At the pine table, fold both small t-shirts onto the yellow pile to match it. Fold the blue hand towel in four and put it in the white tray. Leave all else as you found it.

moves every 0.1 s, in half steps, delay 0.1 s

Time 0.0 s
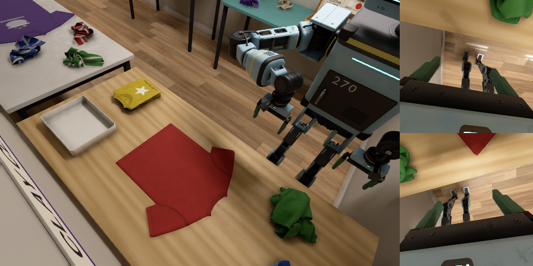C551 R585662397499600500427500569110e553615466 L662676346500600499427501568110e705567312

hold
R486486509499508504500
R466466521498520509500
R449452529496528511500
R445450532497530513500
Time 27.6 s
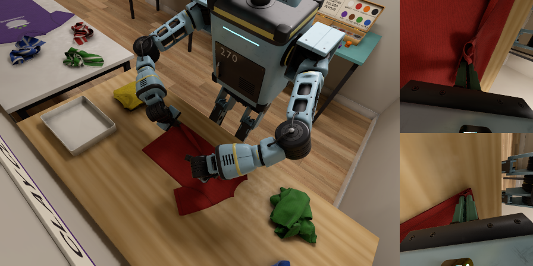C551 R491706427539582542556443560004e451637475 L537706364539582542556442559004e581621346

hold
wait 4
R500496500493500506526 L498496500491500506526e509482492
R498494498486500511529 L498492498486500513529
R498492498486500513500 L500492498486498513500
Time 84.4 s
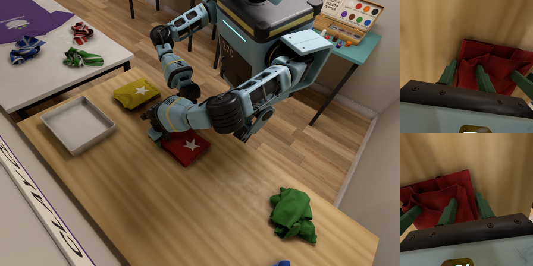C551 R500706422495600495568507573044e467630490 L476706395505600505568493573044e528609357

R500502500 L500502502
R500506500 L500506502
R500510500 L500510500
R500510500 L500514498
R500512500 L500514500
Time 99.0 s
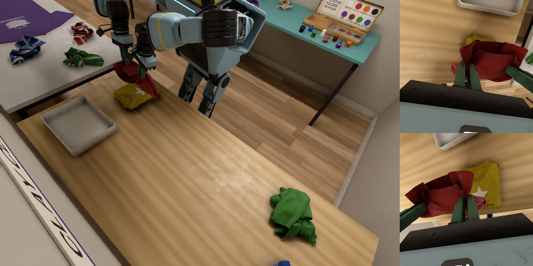C551 R427651467504597475433521571008e385599547 L448652445476597506437480575007e519570400

B501497502
B501495502
B501495503
B501494503
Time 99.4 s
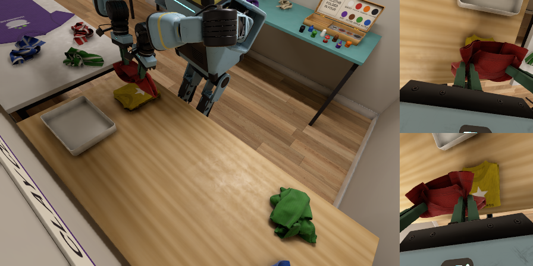C551 R426651467504597476433521571008e384599547 L447652445476597506437479575007e519570401

B502494503
B502493503
B502492504
B502491505
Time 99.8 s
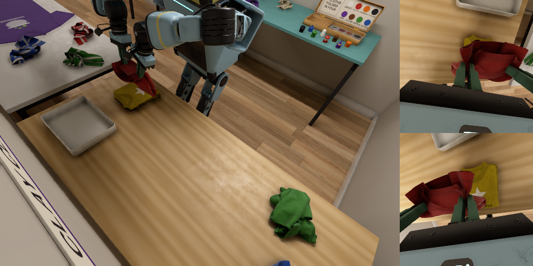C551 R424651468504597476432521570008e381599547 L445652446476597506436479574007e518570403

B502491505
L500500500 B502491505
B502490505
B503490505
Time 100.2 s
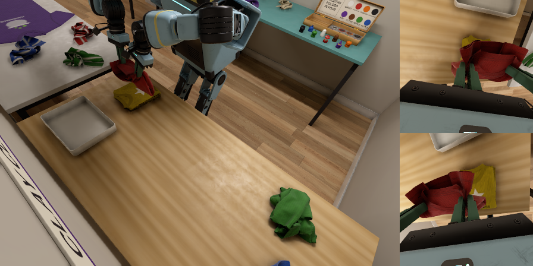C551 R421651469504597476431521569008e377599548 L443652447476597506435480573007e516570406

B503490505
B503490506
B502489506
B502489505
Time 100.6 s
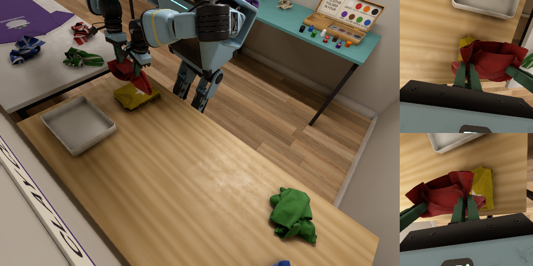C551 R418651470505597476430521568008e373599548 L441652449476597505434480572007e514570408

B503489505
B503490506
B503490506
B502490505
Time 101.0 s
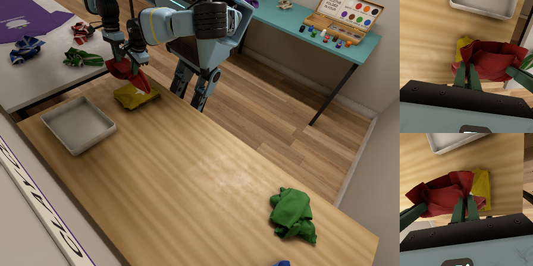C551 R415651471505597476429521567008e369599548 L438652450476597505433480571007e512570411

B502491504
B502491504
B502492505
B502492505
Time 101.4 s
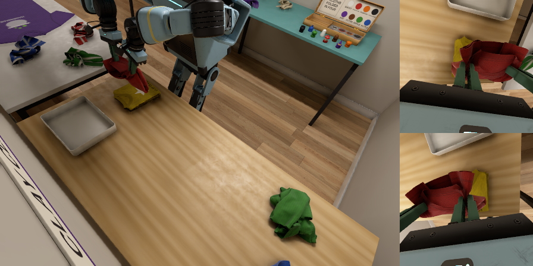C551 R413651472505597476428521566008e365599548 L436652452476597505432480570007e511570413

B502493504
B502494503
B501495503
B501495502
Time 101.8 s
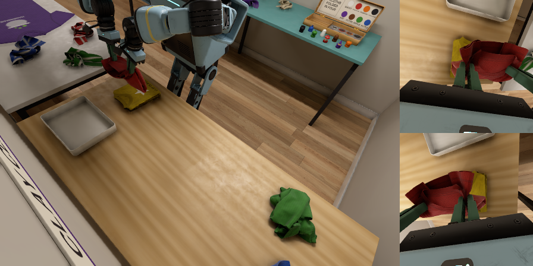C551 R411651473506597476427521565008e363599548 L434652452476597504431480569007e510570415

B501496502
B501497501
B500498501
hold
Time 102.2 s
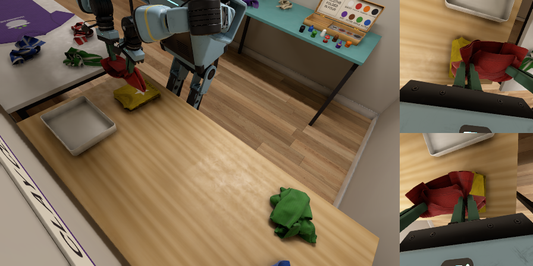C551 R410651473506597476427521565008e361599549 L433652453476597504431480569007e509570415

hold
hold
hold
hold
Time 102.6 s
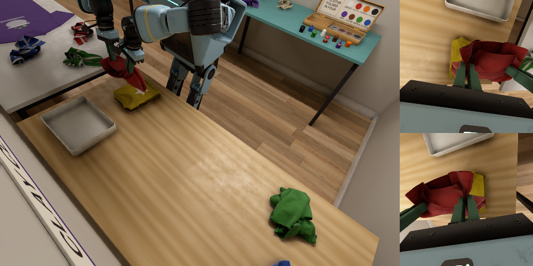C551 R410651473506597476427521565008e361599549 L433652453475597504431480569007e509570415

hold
hold
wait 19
R511510514 L511510514
R522518528 L522520528
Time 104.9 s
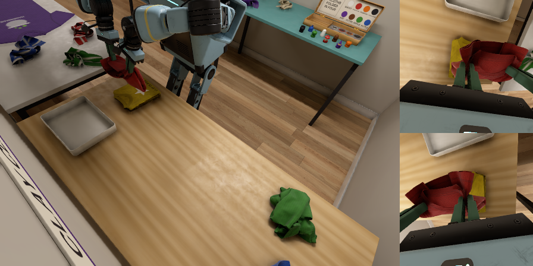C551 R411652474506597476427521565008e361599549 L434652454475597504431479569007e509570415

R525524534 L527524533
R525522534 L527522533
R525524534 L527522533
R523522532500498500500 L525524534
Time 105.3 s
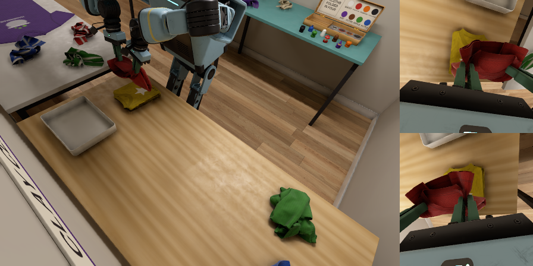C551 R416657481506597476427521565008e361602551 L440657461475597504431479569007e507571415

R525522534 L525524532e485502505
R525524534 L527522533
R525524534 L527522533500498500500
R525522534 L527524533
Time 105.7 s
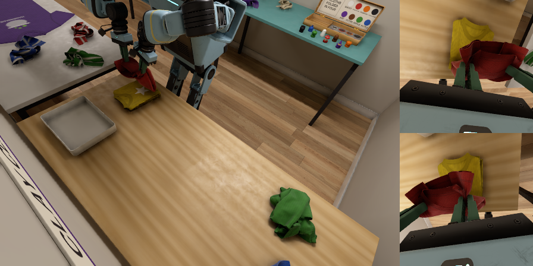C551 R422662488506597476426521564008e360606552 L445662468475597504430479569007e504572416

R525522534 L525522532
R522522530 L524520530
R514514520 L516514519
R506504507
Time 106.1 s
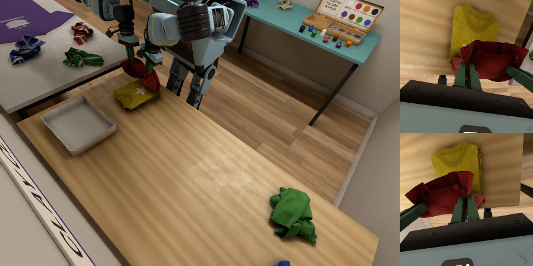C551 R426666494506597476426521564008e361609553 L450667474475597504430479568007e501575416

L500500500
hold
hold
hold
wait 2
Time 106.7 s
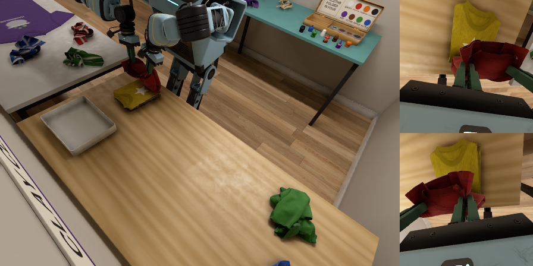C551 R426666494506597476426521564008e361609553 L450667474475597504430479568007e501575416

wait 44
R502510498 L502510498
R503518495 L503518495
R503522493 L505522493e498510498
R502522491 L502522491
R493522485 L491522484502500498500
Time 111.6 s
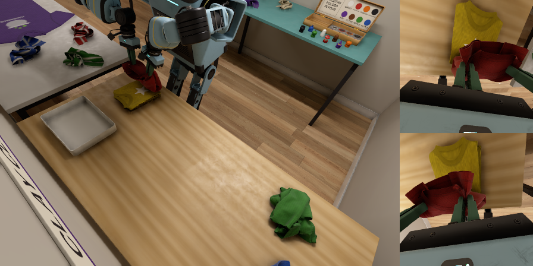C551 R427670493506597476426521564008e361612551 L450670473475597504430479568007e501578416

R481520477502498498500e500500500 L481520475
R474520475504500497500 L474518473504500497500
R474520475504500497500 L474520475504500497500
R477522476504500497500 L477522476504500497500
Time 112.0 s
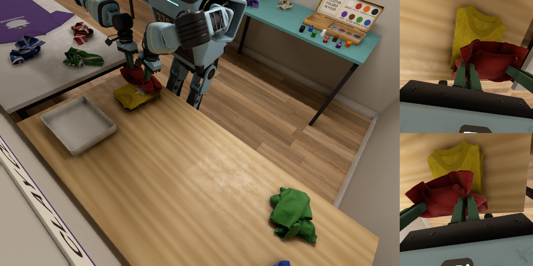C551 R423675489508597478426521565008e361612551 L446675468477597506430479568007e501581415

R479524476504500497500 L479524478504500497500
R481526477504500497500 L479526478502498498500
R480528480502500498500 L479528478502498498500
R480530480502500498500 L481530479504500497500
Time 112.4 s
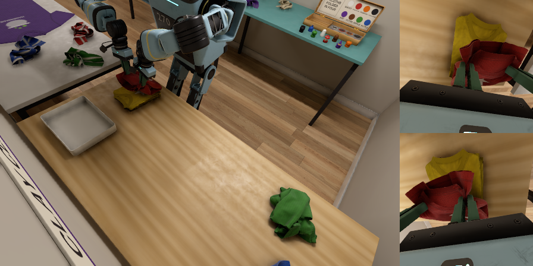C551 R418680484510598480427520565008e362615551 L442680464479597508429479567007e499585415

R482532481504500497500 L482530481504500497500
R484534483504500497500 L482534483504500497500e501540494
R485534485502500498500 L484534483e501544496
R487536484502500498500 L487536484502500498500e496534499
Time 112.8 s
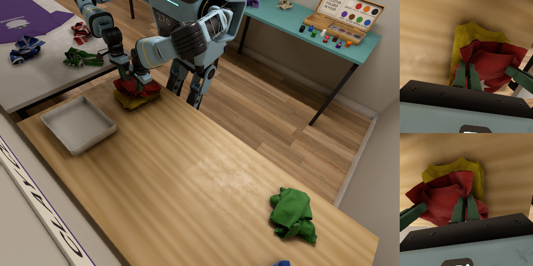C551 R414687480512598482427521566008e363618550 L438687460481598510429479567007e499592414

R489538486504500497500 L487536486504500497500e490526502
R490540490504500497500 L490540490504500497500
R490538490502500498500 L490540490502500498500
R492540491502500498500 L492540491502500498500
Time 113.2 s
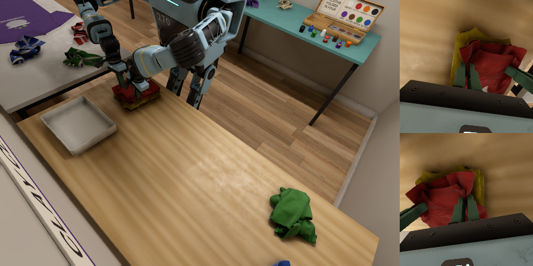C551 R412695477514598484428521566008e365622548 L435695457483598512428479567007e496598414

R495540495504500497500 L494540493504500497500
R498530498 L497528496
R496528501
hold
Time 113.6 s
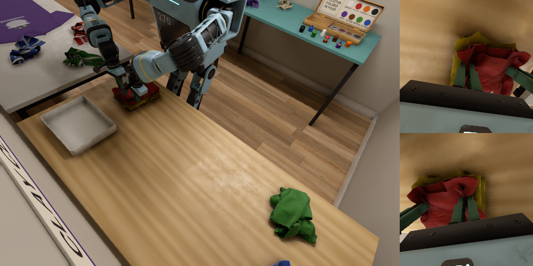C551 R411698476516598485428522566008e366623548 L434699456484598514428479566007e496601415

hold
hold
hold
hold
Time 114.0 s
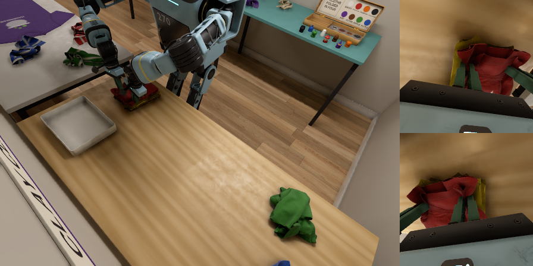C551 R410698474515597484428522566008e365623548 L433699455483598514428478566007e496601414

hold
hold
R506526509
hold
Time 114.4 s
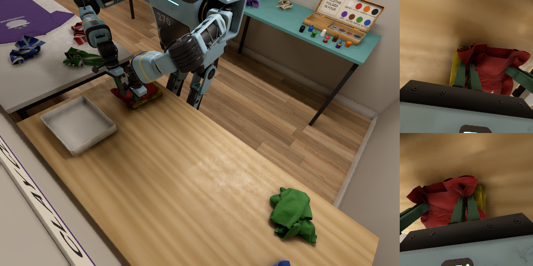C551 R410698474515597484428522566008e365624548 L433699455483598514428478566007e496601414

hold
hold
hold
hold
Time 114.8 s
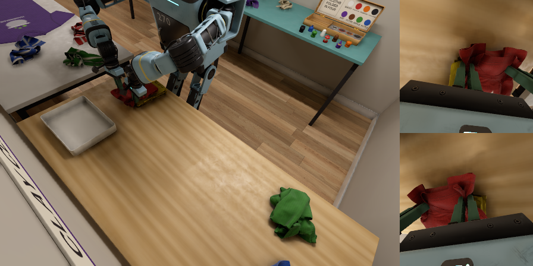C551 R410698475515597484428522566008e365624548 L433699455483598514428478566007e496601414

hold
hold
hold
hold
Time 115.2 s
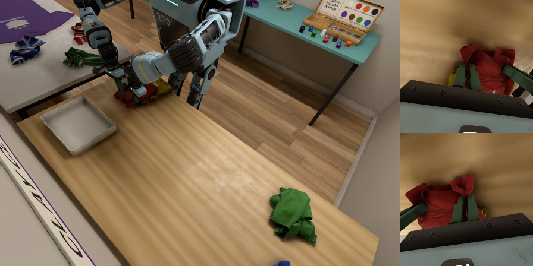C551 R411701476516598486428521566008e366625547 L433700455484598514428478566007e496602414

L507512505500500498500
hold
R502504502
hold
hold
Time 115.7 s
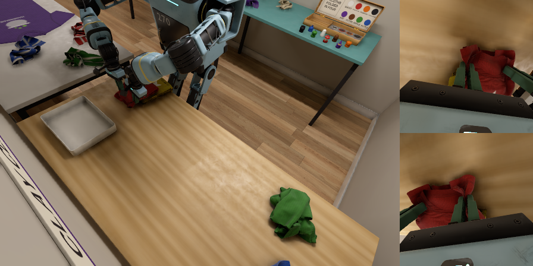C551 R411701476515598486428521566008e366625547 L433700455484598514428478566007e496602415

hold
R502496502 L507506503
R502490502 L507500503
R500486500 L505494503
R500484500500500500511 L502490502500500498511
R498488502502500502500 L504492499497500496500
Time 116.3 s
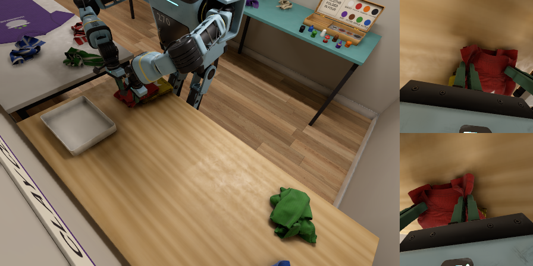C551 R411698476515598486428521566009e365623547 L434699455485598514428479566008e497601414

R495496507505500505519 L505494497495500495520
R493500507506500507500 L507498494494500493500e487486507
R493500506506498507510 L507500494494500493510
R495500505507498507500 L507500494494500493500
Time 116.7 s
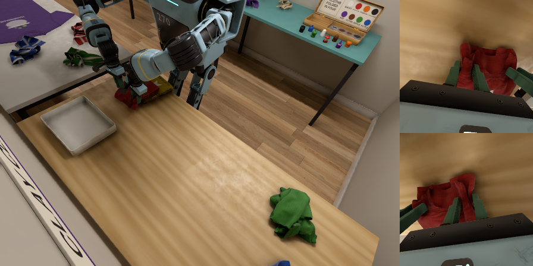C551 R410697477512599489427516567035e365622546 L435698454488599511427484567035e495598415

R495502507507500505508 L507500494494500493508
R495500507505500505500 L507500494495500495500
R495500505505500505500 L505502497495500495500e500508500
R498500502 L504500499e505516497
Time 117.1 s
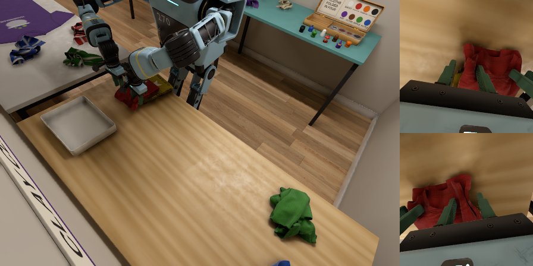C551 R408697478507599493426510567046e366621544 L437697453492599506427490567046e494598416

R498498502 L502498500e509514496
R498488502 L502488498e509500496
R496476503 L504478497
R497474505 L504474499
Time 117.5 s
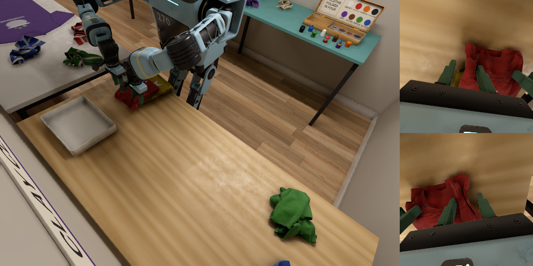C551 R408695478507600494426509567046e365619545 L437695453493600506426491567046e496598415

R496474503 L504472499
R496474503 L504474497
R499470506 L505472497
R504458518502500502500 L517458505500502498500
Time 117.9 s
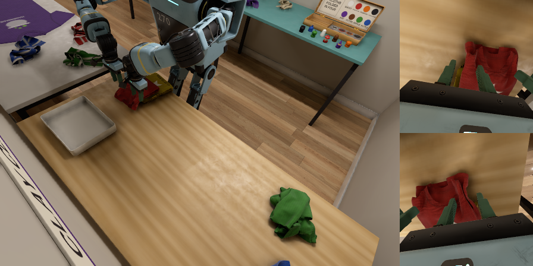C551 R407688479507600494426509567046e364616546 L438689452493600506426491567046e498594414

R508444529503500504500 L531442512497502496500
R511436536503500505500e488458511 L536434515495500495500e520448498
R514436538505500505500 L538434515495500495500e518448500
R512436538507500505500 L538436515497500495500e523452501
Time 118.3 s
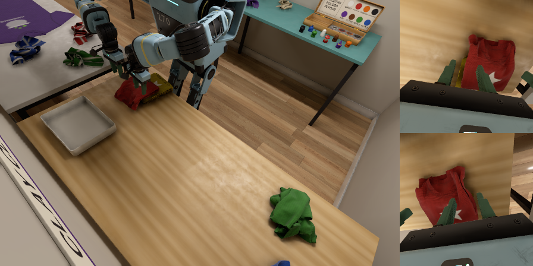C551 R409676485504600496426506567046e362608549 L444676455496600503427495568046e503584413

R511436536505500503500 L535436513497500495500e523452503
R511434534505500503500 L536434515497500495500
R511442534505500503500 L536442515497500495500
R506462521 L522462510
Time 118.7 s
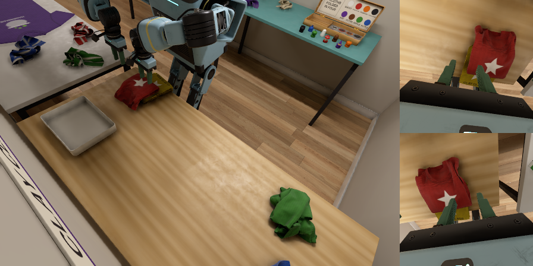C551 R412662493501600499426501567046e360600551 L452662458499600501426499568046e508575414

hold
R500502500502500500500
hold
L500500500
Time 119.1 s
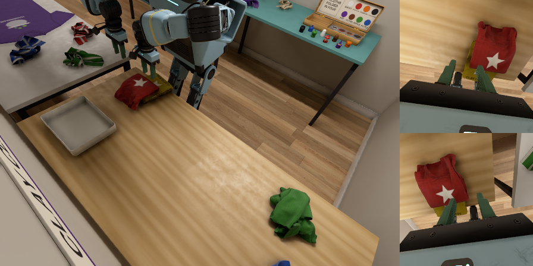C551 R412659495500600500426500567046e360599552 L454659459500600500426500568046e509574414

hold
B496500500
B485500500
B470500501
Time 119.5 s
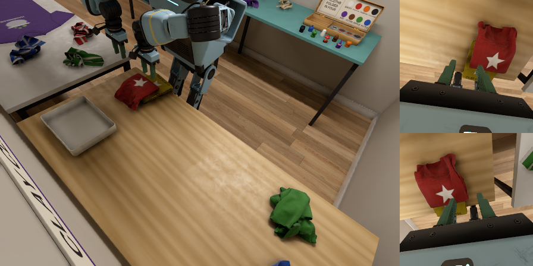C551 R413659495500600500426500567046e362599553 L454659459500600500426500568046e511574416

B455500502
B446500502
B444500501
B448499501
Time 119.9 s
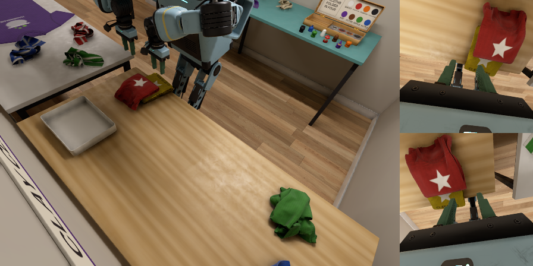C551 R427659510500600500426500567046e376599568 L468659474500600500426500567046e526574431

B458499501
B472500501
B488500500
hold
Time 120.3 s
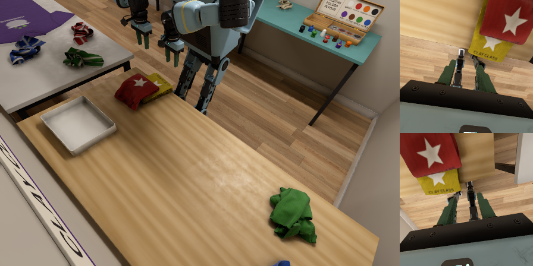C551 R438659522500600500426500567046e385599578 L480659486499600500426500567046e535574441

hold
hold
hold
hold
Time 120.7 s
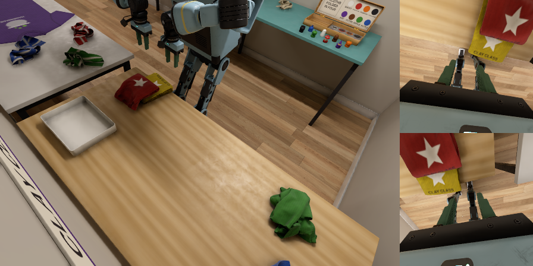C551 R437659521500600500426500567046e385599577 L478659485500600500426500567046e534574441

hold
hold
R502508502498500500504 L490506500500514500500
R506514507498500502508 L484512501498528500500
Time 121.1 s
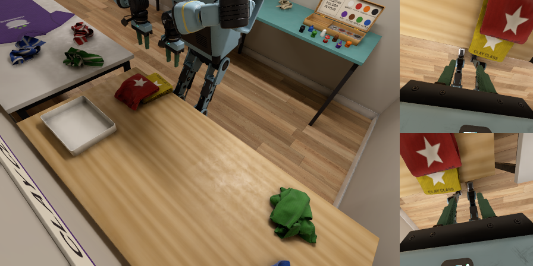C551 R437659521500600500426500567047e385599578 L479659485500600500427500568046e534574441

R508520509498502502500 L480516502498532500500
R506520507496502503504 L478516500498532500500
R506518507 L478516500498532500500
R508518509498500502503 L480514502498532500497
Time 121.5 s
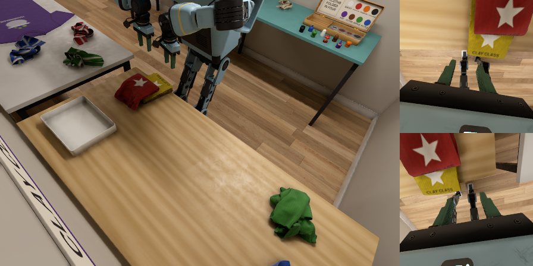C551 R439664523498600498426500568058e385601578 L474663485500600499448501585046e529577442

R508520509496500503500 L480514502498532500500e479506506
R507520507496502503504 L478516500498534500500e477506507
R506518507 L478516500498532500500e479508506
R506518507498500502504 L480516502500532500500e481512506
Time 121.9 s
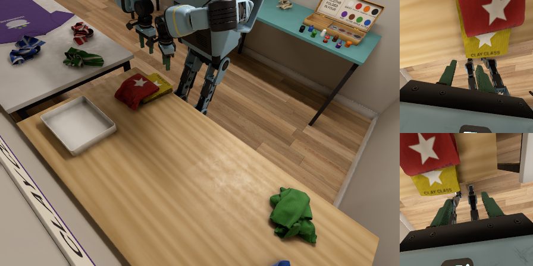C551 R440668525496600496427500568065e385604577 L470666486499600497467502594043e524579443

R506516507496500503500 L480514500498532500500
R508520509496502503504 L480516502498532500500
R508520509 L478514502498532500500
R507518507498500502504 L478514502500532500500
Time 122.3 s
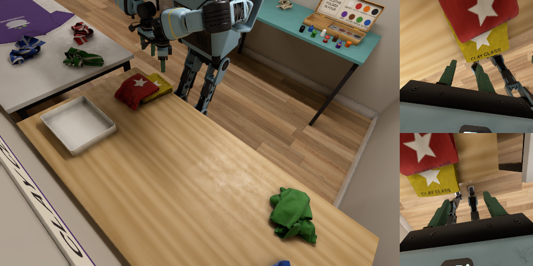C551 R442671526494600494427500569073e385606577 L465669486499600496491503599043e520581445

R506518507498500502500 L480516500498532500500
R506518507496500503504 L480516500498532500500
R506518509496502503500 L478516500498532500500
R508518509496502503504 L478514502498532500500e480506510
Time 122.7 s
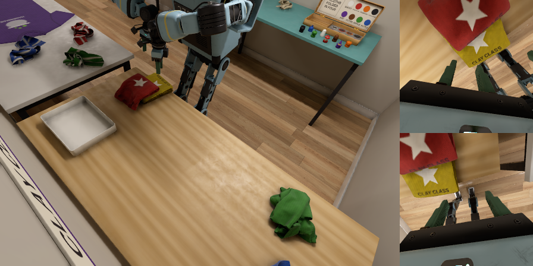C551 R443675528493599492428500569081e386609577 L461672486498600496515504599043e516585446

R507520507 L478514502498532500500e482504510
R506520507498500502503 L480514500498532500497e483510508
R506518507496500503500 L480516500498532500500e485512507
R508518509496502503504 L480516502500532500500e485512507
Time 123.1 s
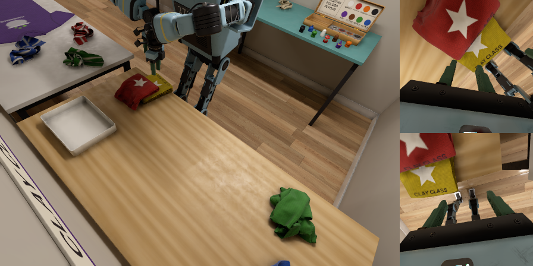C551 R444680529491599491428500570088e386612576 L456676486497600495538506592040e512587448

R507518507 L478514502500532500500
R506520507498500502504 L478516502498532500500
R506518507496500503500 L478514500498532502500
R507520507496502503500 L478516502498530502500
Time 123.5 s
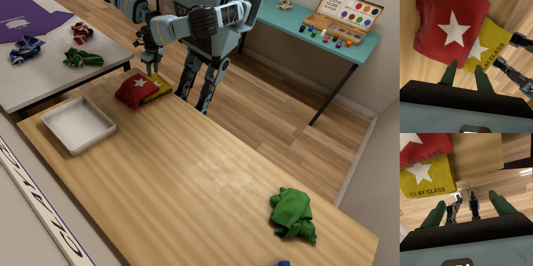C551 R446684531489599489429500570096e387615576 L451679487496600495559507580040e509589450

R516524499495500505500 L481518506498520500500
R523528491492500510500 L483518508
R526532487490500510500 L486520509
R527532484490500510500 L486520509
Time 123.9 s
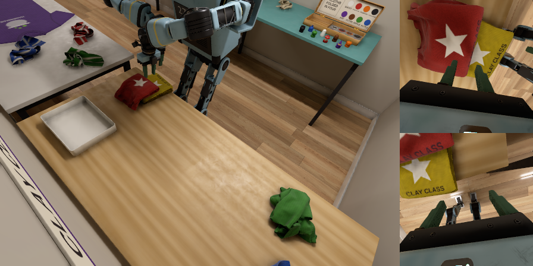C551 R450689530484597484429500570096e391621570 L447683488495600494568507573040e505593452

R528532486490500510500 L486520509
R528532488490500510500 L486520509
R526530487489500508500 L484520509
R524528487489500508500 L486520511e484510513
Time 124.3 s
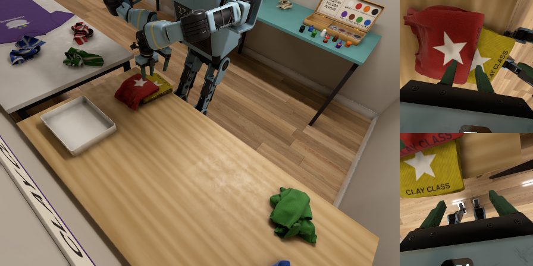C551 R455696527477594477429500570096e398629563 L444687490495600494568507573040e502596454

R515518493 L491512506e489504508
R505506497 Le496500503
hold
hold
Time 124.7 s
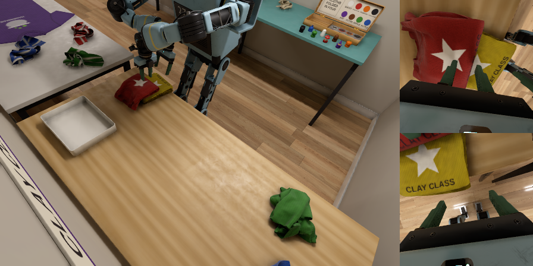C551 R458699526474593473429500570096e400632561 L443689491495600494568507573040e501597456

L500512500
L502520500
L502524502
L500522502
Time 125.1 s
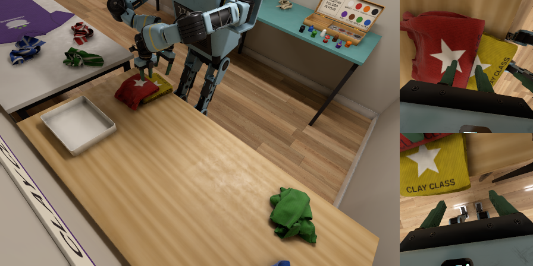C551 R458699526474593473429500570096e400632561 L443692491495600494568507573040e500599456

L500524502
L500522502
L500514500
hold
